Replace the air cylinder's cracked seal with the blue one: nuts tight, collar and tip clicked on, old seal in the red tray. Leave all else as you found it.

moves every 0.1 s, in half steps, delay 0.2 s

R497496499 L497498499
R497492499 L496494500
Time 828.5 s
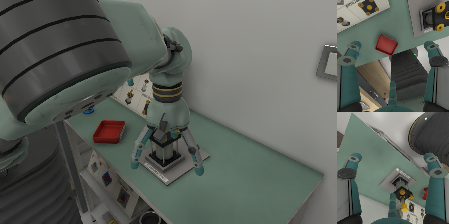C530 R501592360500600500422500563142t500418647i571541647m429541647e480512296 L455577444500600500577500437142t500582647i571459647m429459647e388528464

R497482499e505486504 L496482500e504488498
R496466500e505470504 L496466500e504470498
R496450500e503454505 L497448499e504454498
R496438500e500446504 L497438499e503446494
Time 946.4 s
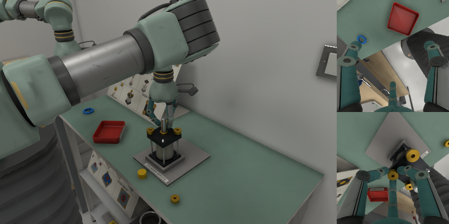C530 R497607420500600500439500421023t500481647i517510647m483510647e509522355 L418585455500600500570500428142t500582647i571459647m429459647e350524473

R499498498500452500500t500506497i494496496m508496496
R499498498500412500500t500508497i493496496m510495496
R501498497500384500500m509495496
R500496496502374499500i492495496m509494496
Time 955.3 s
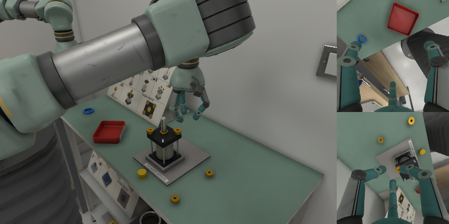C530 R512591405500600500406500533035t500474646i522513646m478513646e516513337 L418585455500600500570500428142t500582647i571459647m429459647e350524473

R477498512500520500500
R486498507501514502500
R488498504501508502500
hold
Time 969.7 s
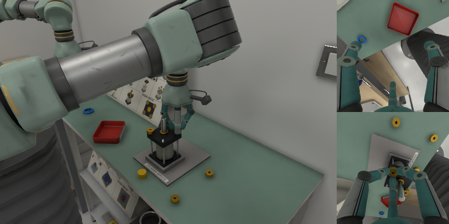C530 R507605409500600500413500450018t500483647i514509647m485509648e515519343 L418585455500600500570500428142t500582647i571459647m429459647e350524473

R498488496500584500500m501500499e497496504
R498494496500612500500m501499499e498502505
R498496496500624500500i500501500
R498498496500626500500
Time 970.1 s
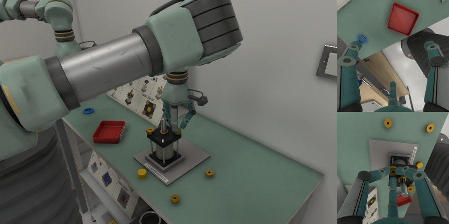C530 R507603409500600500401500488017t500484647i514507647m486509647e515518343 L418585455500600500570500428142t500582647i571459647m429459647e350524473

R501500497500620500500
R501508497500584500500
R501516497500536500500
R498514496500470500500
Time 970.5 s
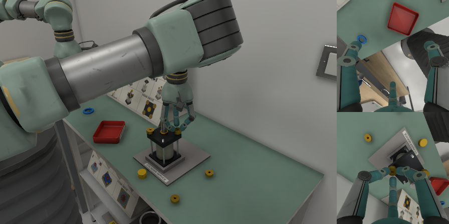C530 R507604409500600500417500555017t500484647i514508647m486509647e515520343 L418585455500600500570500428142t500582647i571459647m429459647e350524473

R498508496500418500500
R498506496500384500500
R499506498500374500500
R499506498500370500500
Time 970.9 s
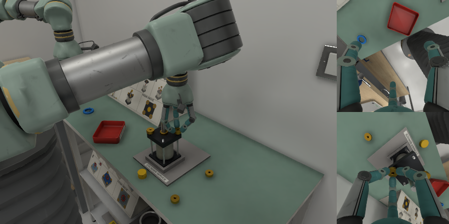C530 R507605409500600500403500524017t500483647i514509646m485508647e515520343 L417585455500600500570500428142t500582647i571459647m429459647e350524473

R498504496500378500500
R498496496500414500500
R498486496498462501500i500499500m501501500
R498486496498528501500e496492505
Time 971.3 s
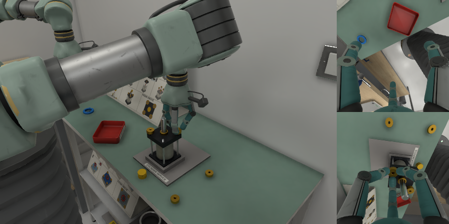C530 R507605409500600500410501456017t500483647i514509646m485508647e515519343 L418585455500600500570500428142t500582647i571459647m429459647e350524473

R498488496500580500500e497496504
R500494496500612500500e499502503
R500496496500622500500
R501498497500626500500
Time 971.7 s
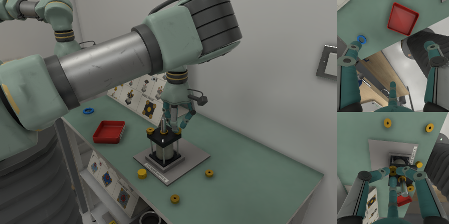C530 R507603409500600500401500488017t500484647i515508646m486509647e515518343 L418585455500600500570500428142t500582647i571459647m429459647e350524473

R499500498500620500500
R499508498500584500500
R499516498500536500500
R498514496500470500500
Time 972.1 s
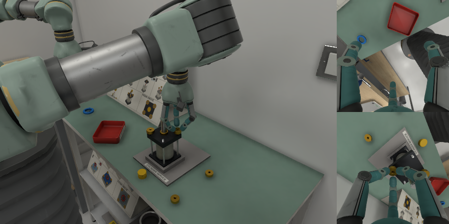C530 R507604409500600500417500555017t500484647i515508646m486509647e515519343 L418585455500600500570500429142t500582647i571459647m429459647e350524473

R498508496500418500500m499500500
R498506496500386500500
R499506498500374500500
R499506498500370500500
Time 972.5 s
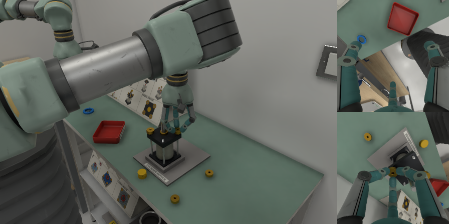C530 R507605409500600500403500524017t500484646i514509646m486508646e515520343 L417585455500600500570500428142t500582647i571459647m429459647e350524473

R498504496500376500500m500500501
R498496496500414500500
R498486496500462500500
R498486496500528500500
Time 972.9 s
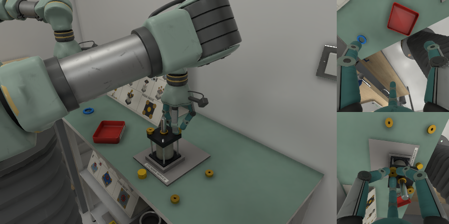C530 R507605409500600500410500456017t500484647i514509646m486508646e515519343 L418585455500600500570500428142t500582647i571459647m429459647e350524473

R498490496500580500500
R498494496500612500500e498502505
R498496496500622500500
R499496498500626500500
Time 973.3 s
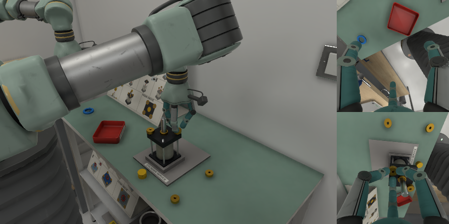C530 R507604409500600500401500488017t500484647i515508646m485508647e515518343 L418585455500600500570500428142t500582647i571459647m429459647e350524473

R501500497500620500500
R501508497500584500500
R501516497500536500500
R498514496500470500500
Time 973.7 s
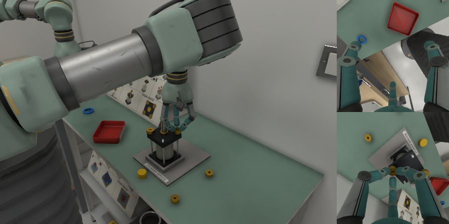C530 R507604409500600500417500555017t500484647i515508646m485508647e515519343 L418585455500600500570500428142t500582647i571459647m429459647e350524473

R498508496500418500500
R498506496500386500500
R498506496500374500500
R498506496500370500500
